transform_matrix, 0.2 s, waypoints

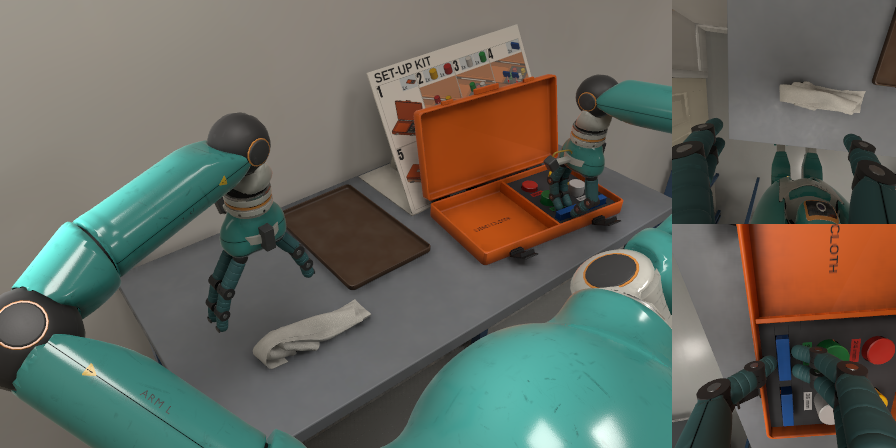R 365 -552 40, 3 1 -100, 97 -22 2, 16, tips 0 -16 145, 12 16 147, -12 16 146. L 428 99 170, 0 0 -100, 0 -100 0, 126, tips 0 75 145, 12 -74 147, -12 -74 147. Base. Camera -138 377 744, 65 -47 -60, -62 -79 -5
right matrix: 0.222 0.975 0.026 0.365 0.975 -0.223 0.011 -0.552 0.017 0.023 -1.000 0.040; gripper: 0.016; thumb: 0.000 -0.016 0.145; index: 0.012 0.016 0.147; middle: -0.012 0.016 0.146
left matrix: 1.000 0.000 0.000 0.428 0.000 -1.000 0.000 0.099 0.000 0.000 -1.000 0.170; gripper: 0.126; thumb: 0.000 0.075 0.145; index: 0.012 -0.074 0.147; middle: -0.012 -0.074 0.147
base: 0.000 0.000 0.000

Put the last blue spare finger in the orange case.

right matrix: 0.223 0.975 0.026 0.365 0.975 -0.223 0.011 -0.552 0.017 0.022 -1.000 0.043; gripper: 0.017; thumb: 0.000 -0.018 0.145; index: 0.012 0.017 0.147
left matrix: 1.000 -0.030 0.000 0.429 -0.030 -1.000 0.000 0.100 0.000 0.000 -1.000 0.169; thumb: 0.000 0.071 0.145; index: 0.012 -0.070 0.147; middle: -0.012 -0.070 0.147
